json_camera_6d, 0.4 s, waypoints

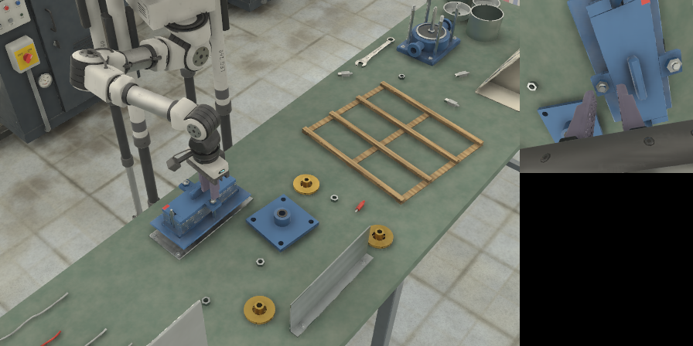R -125 43 1575, 2 71 70, -67 -51 54, 28. Base. Camera 1280, -2 -71 -71
{"arm": {"position": [-0.125, 0.043, 1.575], "rotation": [-0.741, 0.485, -0.465, -0.671, -0.512, 0.536], "gripper": 0.028}, "base": [0.000, 0.000, 0.000]}

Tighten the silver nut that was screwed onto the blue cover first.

{"arm": {"position": [-0.140, 0.032, 1.581], "rotation": [-0.079, 0.704, -0.706, -0.997, -0.038, 0.073], "gripper": 0.028}, "base": [0.000, 0.000, 0.000]}
